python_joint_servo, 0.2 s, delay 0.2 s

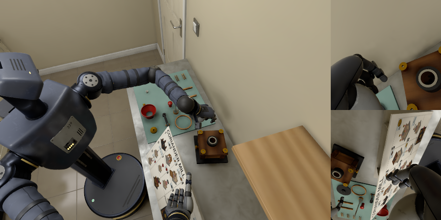R joints 89 14 -61 49 -72 97 -62, 624 8 374, -24 94 -24, 1 -24 -97, 96, tips 15 -12 123, 21 106 124, 4 106 125, -13 107 122, -28 104 102. L joints 59 53 -53 100 37 -96 72, 594 365 201, 0 2 -100, -76 -65 -1, 39, tips 15 -9 124, 15 -81 126, 6 -44 74, -10 -40 66, -21 -39 60. Torso joints 760. Base. Camera 660 -136 1019, -29 50 -82, 91 41 -7
right.servo_j([1.550, 0.246, -1.071, 0.857, -1.256, 1.700, -1.085])
right.gripper.move(0.096)
right.move_thumb(0.015, -0.012, 0.123)
right.move_index(0.021, 0.106, 0.124)
right.move_middle(0.004, 0.106, 0.125)
right.move_ring(-0.013, 0.107, 0.122)
right.move_little(-0.028, 0.104, 0.102)
left.servo_j([1.038, 0.926, -0.919, 1.743, 0.641, -1.672, 1.260])
left.gripper.move(0.039)
left.move_thumb(0.015, -0.009, 0.124)
left.move_index(0.015, -0.081, 0.126)
left.move_middle(0.006, -0.044, 0.074)
left.move_ring(-0.010, -0.040, 0.066)
left.move_little(-0.021, -0.039, 0.060)
torso.move(0.760)
base.move(0.000, 0.000, 0.000)

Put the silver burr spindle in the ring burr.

right.servo_j([1.549, 0.248, -1.071, 0.862, -1.257, 1.699, -1.082])
left.servo_j([0.866, 1.284, -0.810, 2.049, 0.802, -1.598, 1.333])
left.gripper.move(0.025)
left.move_thumb(0.015, -0.020, 0.124)
left.move_index(0.015, -0.071, 0.125)
left.move_little(-0.021, -0.039, 0.059)
